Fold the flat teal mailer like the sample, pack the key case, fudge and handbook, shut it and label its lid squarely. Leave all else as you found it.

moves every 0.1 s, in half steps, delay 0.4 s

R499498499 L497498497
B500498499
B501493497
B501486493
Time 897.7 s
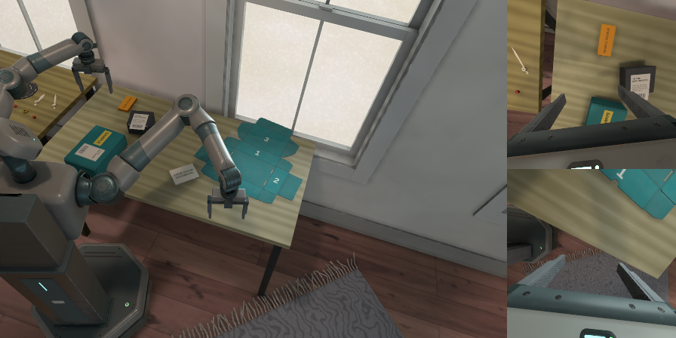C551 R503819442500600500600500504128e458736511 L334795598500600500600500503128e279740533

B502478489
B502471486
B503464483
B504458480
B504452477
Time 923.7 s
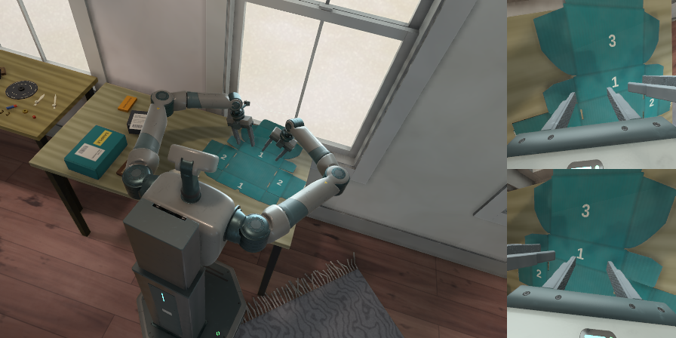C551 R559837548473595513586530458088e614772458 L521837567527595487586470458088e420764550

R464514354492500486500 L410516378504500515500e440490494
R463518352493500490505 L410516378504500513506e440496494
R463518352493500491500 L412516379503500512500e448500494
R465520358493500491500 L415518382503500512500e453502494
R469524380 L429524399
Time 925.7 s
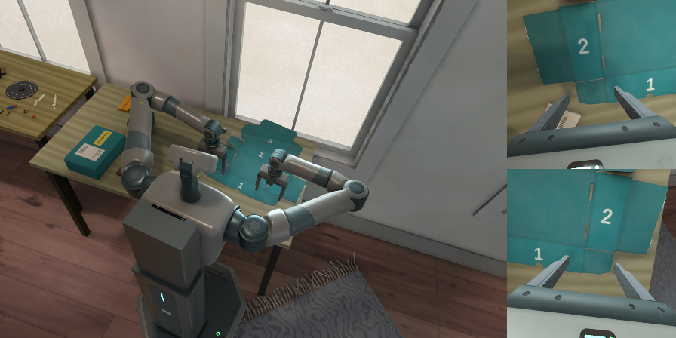C551 R553844489497600501590504456108e626769437 L485844523503600498589496455109e406757549

R490506503 L514506490
R488504503498500501500 L516504489501500498500
R490500503491500507500 L514500490509500493500
R494496502482500511500 L510496493518500489500e487498499
R494490502473498516500e483494530 L509490493526500482500e483494498
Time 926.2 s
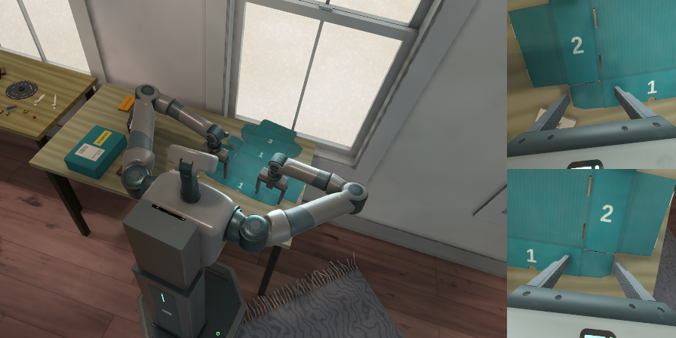C551 R553848489497600501590503456109e626772438 L486848523503600498589497455110e408759549

R494482502469498521500e481498536 L508482492531500479500
R492470502472498525500 L510470491530498475500
R490464503476498527500 L512464490525498472500
R490470503485498521500 L514470490516498477500
R490482503492500515500 L512480490
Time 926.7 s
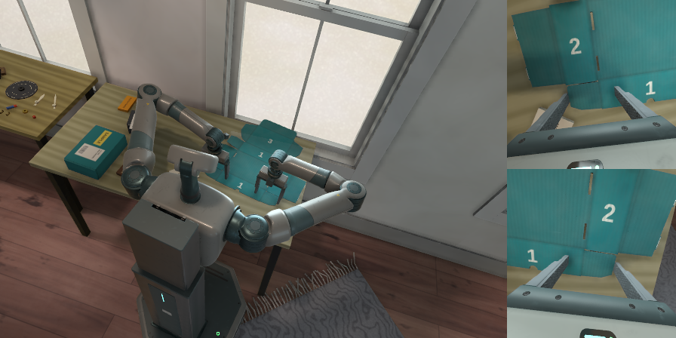C551 R552848489494600493589502455110e625772441 L488848522506600506589498455111e410758549

hold
hold
hold
hold
R490486503513500503500 L512488490489502497500
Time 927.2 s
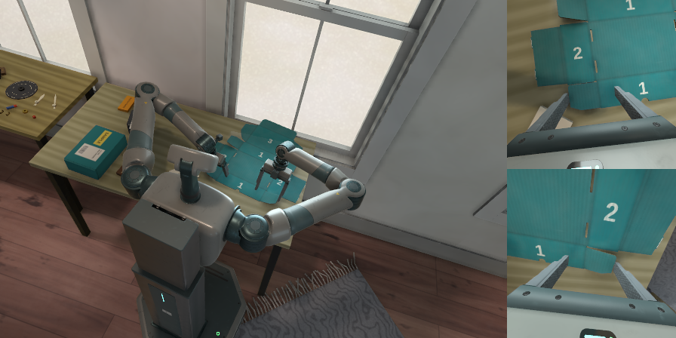C551 R552842490482596477589506455110e624771442 L488843522519596523589493455112e408756549

R487472504524502504500 L516472489477504498500
R479458508536502502500 L522458488466504497500
R475454509540504503500 L527452484460506497500
R470454510543504505500 L533452483457506495500
R470456512543506507500 L533454483457506495500
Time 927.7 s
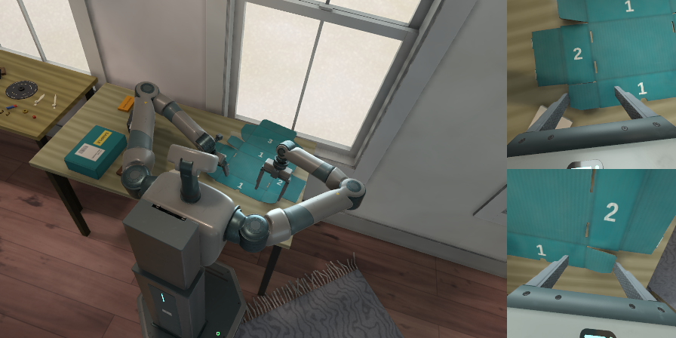C551 R551841490482596478589507455110e624771442 L488842522518596521589493455112e408756549

R490462503534506509500 L514460492466506491500
R514472490522504513500 L490470503477504486500
R536494480514502515500 L466494513487502485500e400532482
R545518475508500514500e521526432 L455518519492500486500
R543540476508500512500 L459538518494500487500
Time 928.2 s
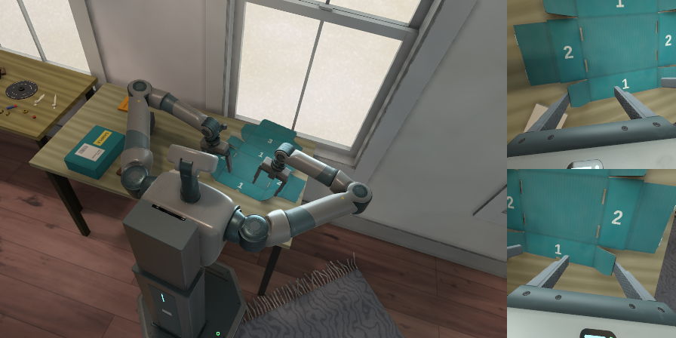C551 R547833492481598505588519456108e627767435 L492833519519598495588481456110e402753548

R538550479505500511500 L469548515495500489500
R523540487 L479540508496500493500
R512524490
R505510495
hold
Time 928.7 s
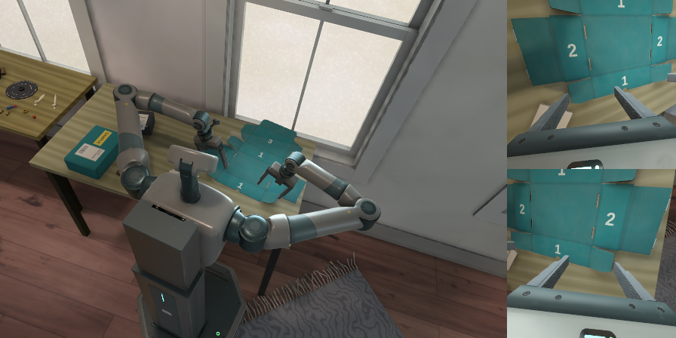C551 R553833489472595514585531458108e632770419 L486834522528595486585469457109e387757545

hold
R501502498
R499504498 L503502497
R492518502501500502500 L510512493
R483532507 L518520491
R476532511503502503500 L525520487
R474520511 L527510486
